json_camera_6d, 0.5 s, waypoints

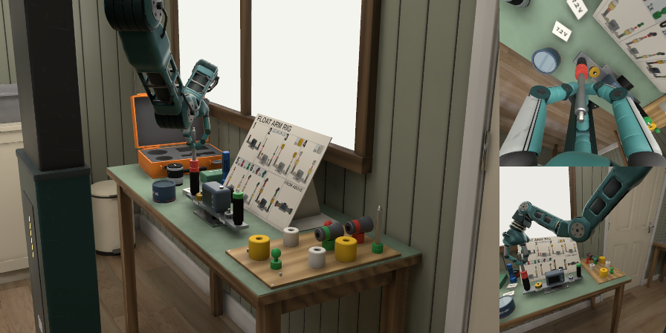R -176 -68 1897, 0 97 25, 62 20 -76, 4, tips 0 -16 151, 9 5 151, -4 2 149. Base. Camera 635, 0 -96 -27
{"arm": {"position": [-0.176, -0.068, 1.897], "rotation": [0.784, -0.153, 0.602, 0.621, 0.199, -0.758], "gripper": 0.004, "thumb": [0.000, -0.016, 0.151], "index": [0.009, 0.005, 0.151], "middle": [-0.004, 0.002, 0.149]}, "base": [0.000, 0.000, 0.000]}

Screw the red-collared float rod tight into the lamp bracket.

{"arm": {"position": [-0.176, -0.072, 1.903], "rotation": [0.971, -0.063, 0.231, 0.240, 0.260, -0.935], "gripper": 0.039, "thumb": [0.000, 0.018, 0.127], "index": [-0.029, -0.017, 0.111], "middle": [0.029, -0.016, 0.113]}, "base": [0.000, 0.000, 0.001]}
